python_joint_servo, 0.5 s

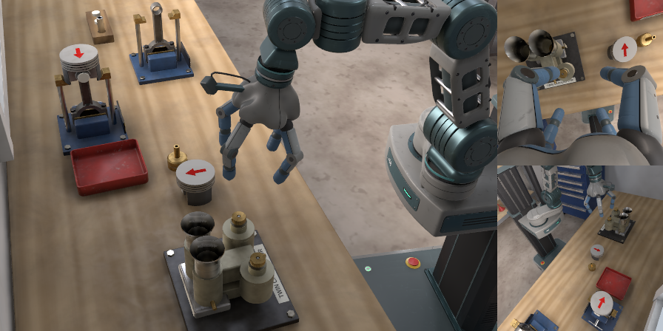R joints -65 56 12 78 14 80 135, 547 187 222, 17 -2 -99, -75 -65 -12, 101, tips 0 -60 157, 60 0 157, 0 60 157, -60 0 157. Torso joints 534. Camera 712 950 875, -16 -74 -65, -98 18 3
arm.servo_j([-1.133, 0.976, 0.212, 1.362, 0.242, 1.399, 2.349])
arm.gripper.move(0.101)
arm.move_thumb(0.000, -0.060, 0.157)
arm.move_index(0.060, 0.000, 0.157)
arm.move_middle(0.000, 0.060, 0.157)
arm.move_ring(-0.060, 0.000, 0.157)
torso.move(0.534)

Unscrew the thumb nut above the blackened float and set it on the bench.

arm.servo_j([-1.009, 0.789, 0.455, 1.110, -0.015, 1.574, 2.666])
torso.move(0.538)
